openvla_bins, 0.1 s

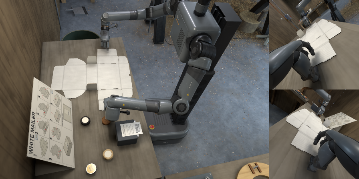R -223 -326 1604, -10 76 64, 3 65 -76, 24, tips 17 18 108, 26 74 109, 6 44 75, -13 41 67. L -149 115 1276, -14 44 89, 22 89 -40, 24, tips 17 -18 107, 26 -74 109, 6 -44 75, -13 -40 66. Base. Camera 1105, 10 -61 -79

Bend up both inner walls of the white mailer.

128 130 130 128 128 128 65 128 128 128 128 128 128 128 128 128 128 128 128 128 130 130 128 128 128 65 128 128 128 128 128 128 128 128 128 128 128 128 128 128 128
